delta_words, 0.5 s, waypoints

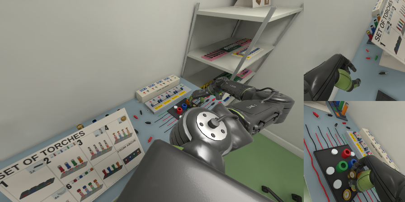R 301 562 539, -1 100 -1, -94 -1 34, 21, tips 15 29 124, 24 67 125, 6 63 124, -10 41 57, -22 41 52. L -560 390 25, 0 100 0, -2 0 -100, 13, tips 15 -27 124, 15 -66 125, 7 -44 74, -10 -40 66, -21 -39 60. Base. Head -59 44. Camera 623, 0 70 72, 100 0 0

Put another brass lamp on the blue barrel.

R left 104 up 29 near 24 ccw 10 close 15t502509498i498492498m500498499r500501499l500501500 L right 0 tipaway 0 close 1t500500500i499500500m500500500r500500500l500500500 B500500500 E501500
